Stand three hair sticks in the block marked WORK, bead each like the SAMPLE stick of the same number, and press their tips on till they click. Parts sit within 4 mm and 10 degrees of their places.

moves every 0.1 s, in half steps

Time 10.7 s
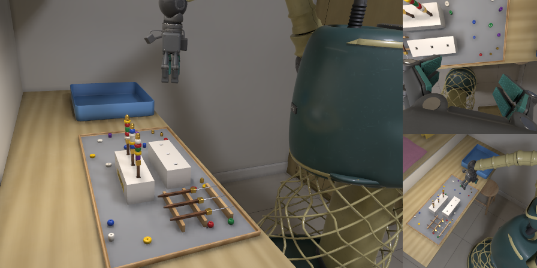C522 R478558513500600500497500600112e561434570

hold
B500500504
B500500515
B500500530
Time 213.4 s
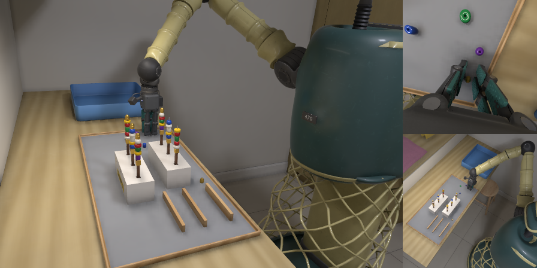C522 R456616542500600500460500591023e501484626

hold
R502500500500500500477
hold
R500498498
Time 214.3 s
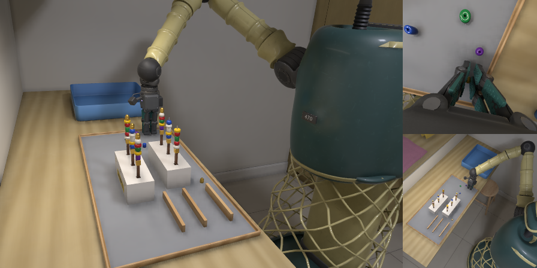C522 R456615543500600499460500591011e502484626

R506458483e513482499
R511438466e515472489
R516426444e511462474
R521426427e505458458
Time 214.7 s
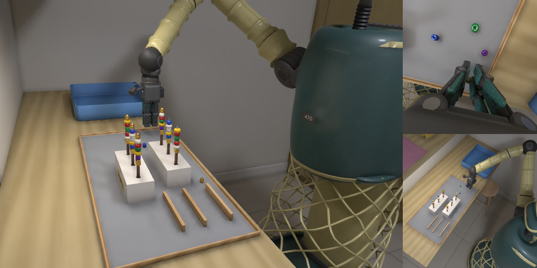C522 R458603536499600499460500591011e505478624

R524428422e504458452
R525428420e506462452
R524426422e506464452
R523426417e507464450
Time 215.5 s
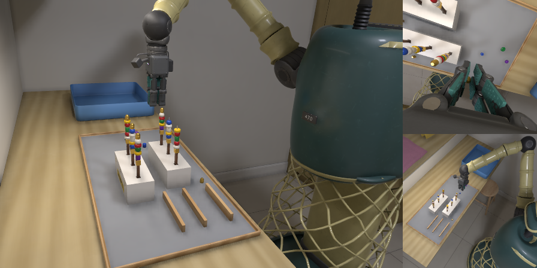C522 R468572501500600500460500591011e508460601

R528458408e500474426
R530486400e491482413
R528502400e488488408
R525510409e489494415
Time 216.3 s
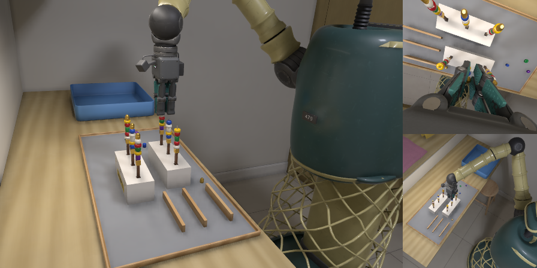C522 R478570468500600500460500592011e506455571

R500508500500500500500
hold
R500502498
hold
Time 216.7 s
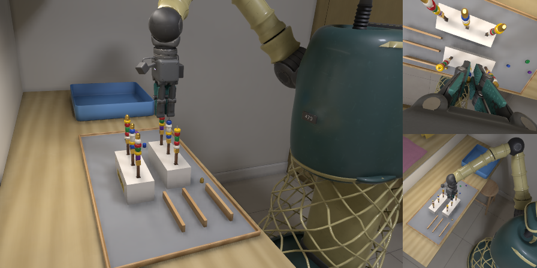C522 R478571468500600500460500592011e506455570

hold
hold
R500500502
hold
hold
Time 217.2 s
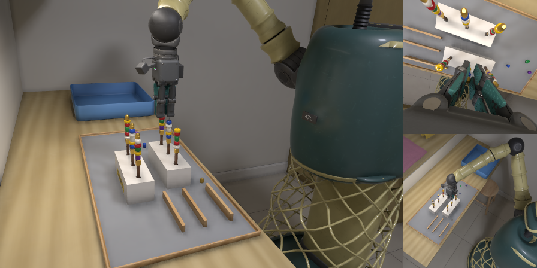C522 R477571469500600500460500592011e506455570

hold
R502500499
R502502499
R502504500
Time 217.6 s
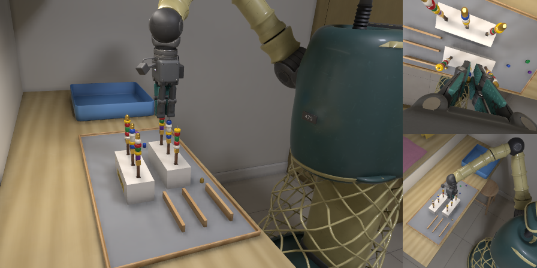C522 R478571469500600500460500592011e506455570

R502506500
R500506500
R500506500
R500506500
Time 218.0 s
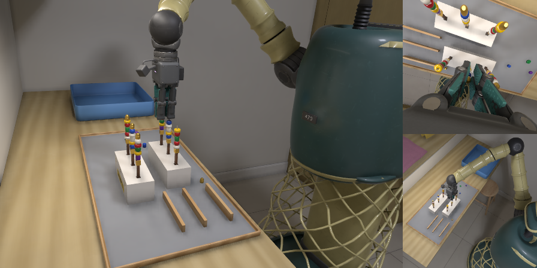C522 R478573469500600500460500592011e505456570

R500506500
R500508500
R502510500
R502508500
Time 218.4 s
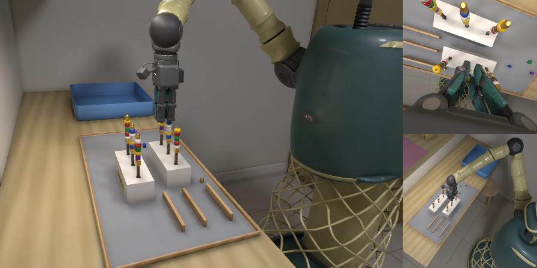C522 R478574469500600500460500592011e505456569

R500504500
R500504500
hold
hold
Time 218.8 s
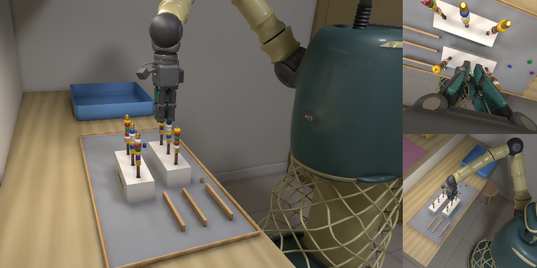C522 R478574469500600500460500592011e505456569

R500502500500500500518
R500500500
hold
hold
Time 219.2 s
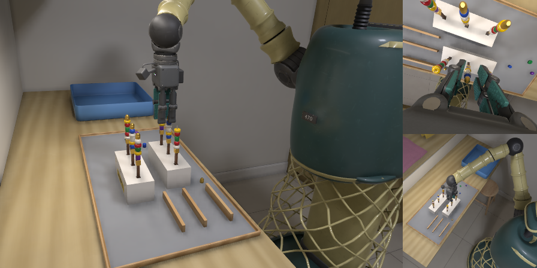C522 R478574469500600500460500592029e505456569

hold
hold
hold
R500492498
R502482499500502500503
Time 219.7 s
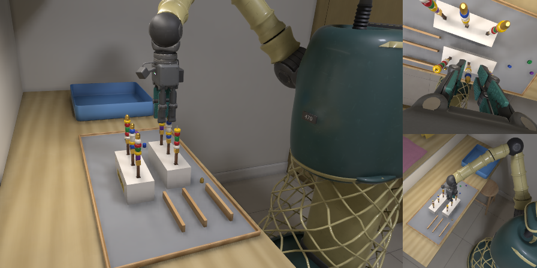C522 R478573469500600500460500592029e505456569

R511470497500512500503e515488506
R520464493500526500500e527476499
R530472489500548500500e542462480
R539486485500570500500e556452461
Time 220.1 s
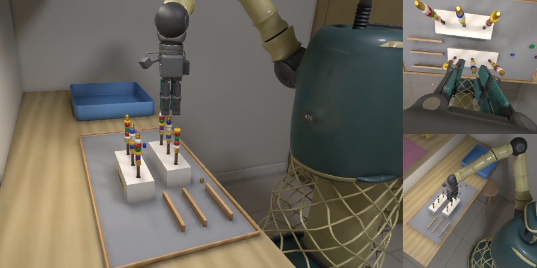C522 R481568468500600500479500598032e511451568

R546498483500580500500e565450447
R548502483500582500500e571452442
R548506483500582500500e572456438
R545510485500582500500e572460436
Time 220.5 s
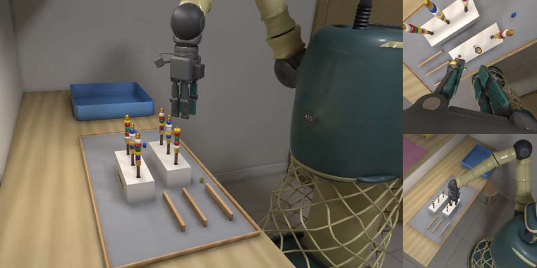C522 R493568464500600500546500589032e526440556

R543516486500582500500e573466432
R541524486500580500500e568476427
R536550487500570500500
R532576488500556500500
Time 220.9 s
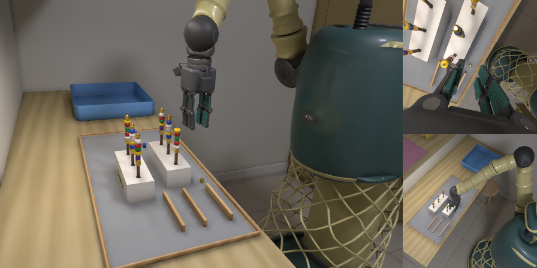C522 R501577461500600500586500551032e540435539

R528594489500534500500
R521600491500514500500e480530427
R517596496498504500500
R511586499498502500500
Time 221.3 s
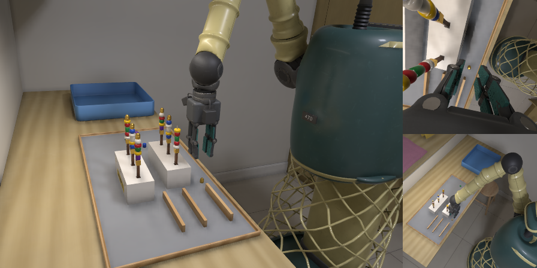C522 R505598459500600500592500540032e538441522

R507566498
R504548499
R502530500
R500514500
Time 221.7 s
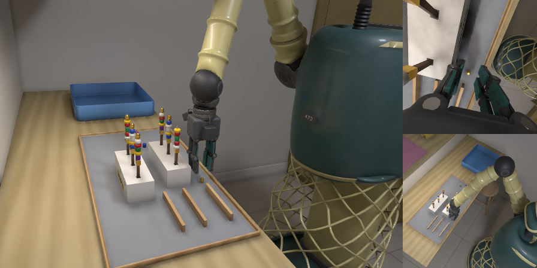C522 R506607459500600500592500540032e535446513

R500506500
R500504500
hold
hold
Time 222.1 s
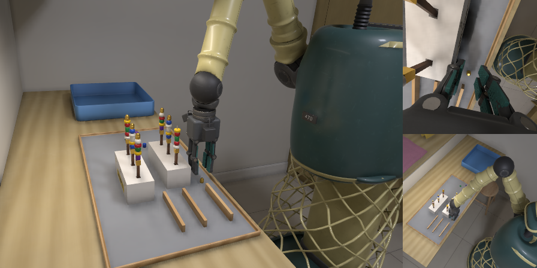C522 R506608459500600500592500540032e534446513

hold
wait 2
R502506500500500500491
R502512500
R502522500
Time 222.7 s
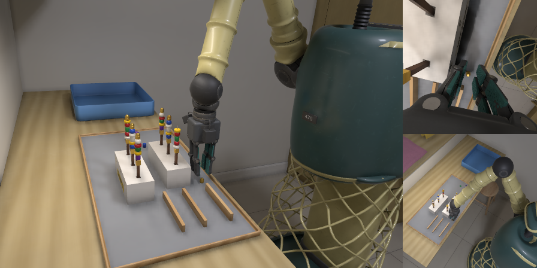C522 R506610459500600500592500540023e534447512

R500530500e486518482
R500530500e486518482
R500524500e490514483
R500514500e495508488
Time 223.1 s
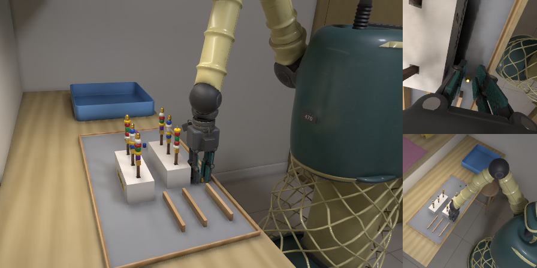C522 R506616459500600500592500540023e531451508

R500506500e497504495
Re500502498
R500502500
hold
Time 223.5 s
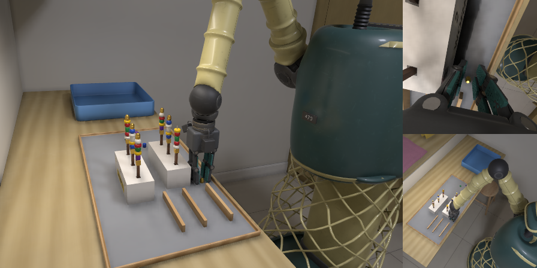C522 R506616459500600500592500540023e531451507

R502500500500500500477
hold
hold
hold
hold
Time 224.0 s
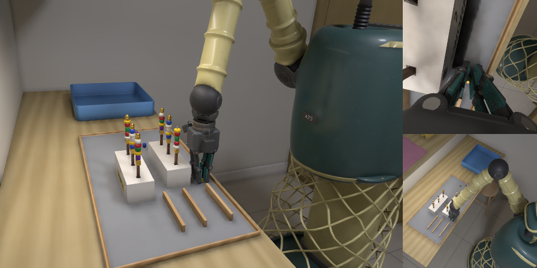C522 R506616459500600500592500540011e531451507

hold
R500492500
R500480500
R498454500
R496428499e522462551
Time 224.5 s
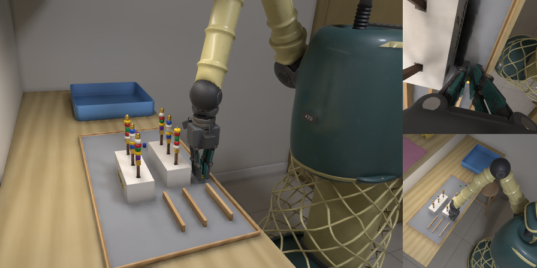C522 R506612459500600500592500540011e533448510

R492408498500496500500e524456568
R488398497500494500500e522458574
R482394497502488499500e517464579
R476394496502480499500e509470579
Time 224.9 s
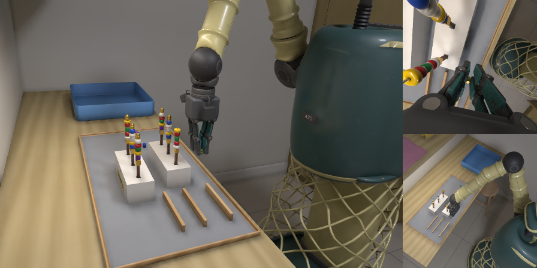C522 R503590459500600500589500545011e538439526

R472394495500478500500e505476576
R469400494500476500500e499484570
R453426492500460498500
R435458489500448500500
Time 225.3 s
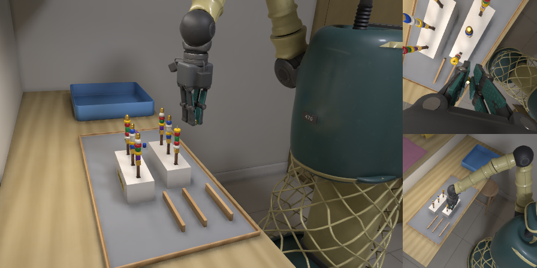C522 R496569458500600500578500563011e537436542

R433490489500456500500
R448506493502470500500
R474508495502484500500
R495508497
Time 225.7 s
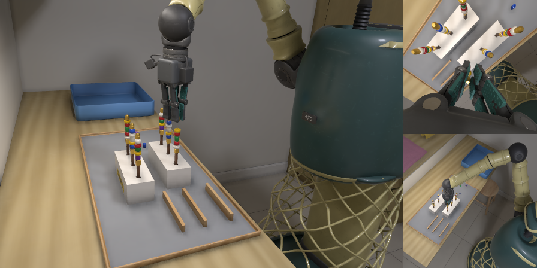C522 R485569456501600500560499580011e526441545

R500508498
Re494502500
R500502498
hold
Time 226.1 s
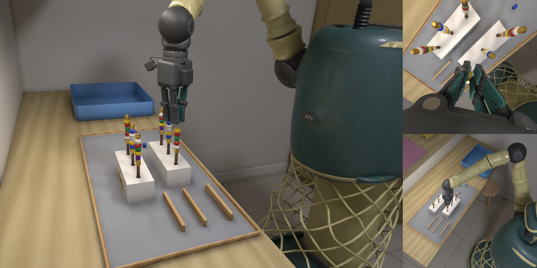C522 R485570456500600500560500580011e526442544

hold
hold
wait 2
R502502500
R502504500
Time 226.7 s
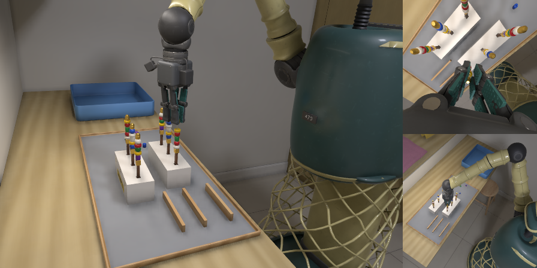C522 R485570456500600500560500580011e525442544

R502508500
R502510500
R500510500
R500508500
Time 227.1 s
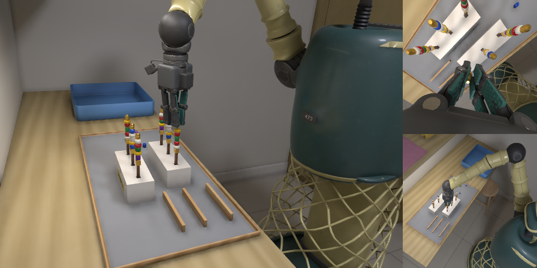C522 R485572456500600500560499580011e525442543

R500506500
R502510500
R500514500
R500500500
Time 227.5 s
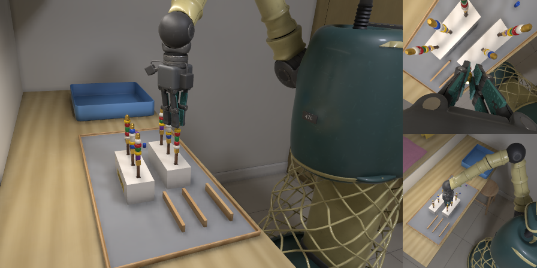C522 R485573456501600500560500580011e525442543

hold
hold
hold
hold
hold
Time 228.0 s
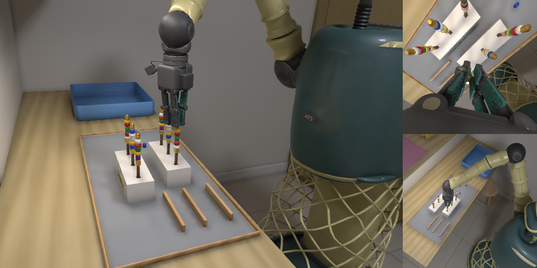C522 R485572456500600500560499580011e525442543

R500496498
R500492498
R500490500
R500490500
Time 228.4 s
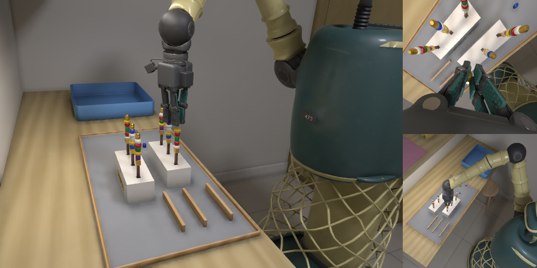C522 R485571456500600500560500580011e526442543

hold
hold
R502500500
hold
hold
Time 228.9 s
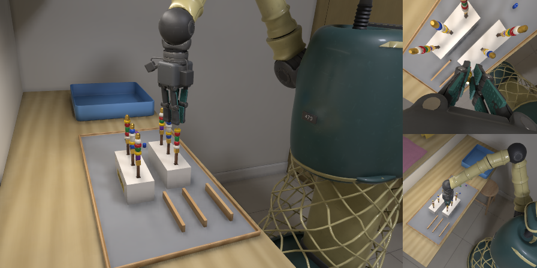C522 R485570456500600500560500580011e526441544

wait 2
R500502500
R500506500
R500510500
R500510500
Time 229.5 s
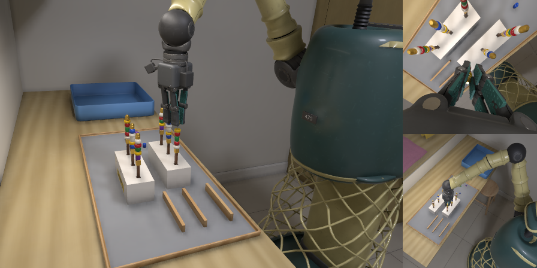C522 R485572456500600500560499580011e526442543

R500508500
R502506500
R502508500
R500508500
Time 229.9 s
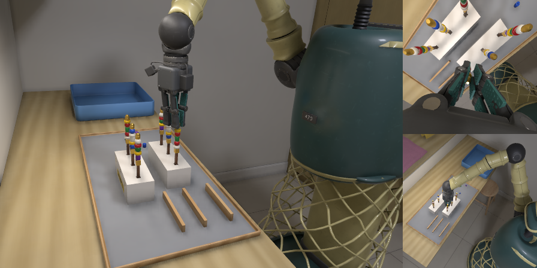C522 R485573456500600500560500580011e525442542

R500510500
R500508500
hold
R500504500
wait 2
